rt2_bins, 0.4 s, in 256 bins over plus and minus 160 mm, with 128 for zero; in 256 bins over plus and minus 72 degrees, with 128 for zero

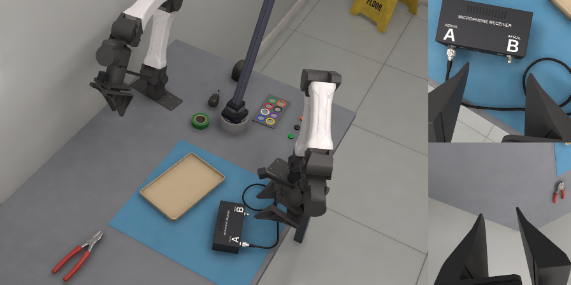R 318 -219 156, 54 11 -84, 20 95 25, 42. L 289 296 90, 36 -44 -82, -86 -49 -12, 75. Camera 1170 733 1395, -56 -38 -74, -62 79 6

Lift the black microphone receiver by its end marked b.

0 127 165 141 111 132 142 112 120 102 124 165 132 84 0
